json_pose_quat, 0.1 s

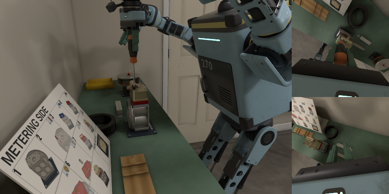R 466 -282 1212, 54 35 -77, 54 -84 0, 20. L 457 28 1212, 1 -3 -100, 31 -95 3, 29. Base. Camera 556 735 1276, -19 -92 -35, -98 21 -3
{"right": {"position": [0.466, -0.282, 1.212], "rotation": [0.097, -0.902, -0.263, -0.329], "gripper": 0.020}, "left": {"position": [0.457, 0.028, 1.212], "rotation": [0.013, 0.987, 0.157, 0.003], "gripper": 0.029}, "base": [0.000, 0.000, 0.000]}

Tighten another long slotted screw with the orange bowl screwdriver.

{"right": {"position": [0.466, -0.282, 1.213]}, "left": {"position": [0.457, 0.025, 1.209], "rotation": [0.004, 0.991, 0.131, 0.001], "gripper": 0.011}}
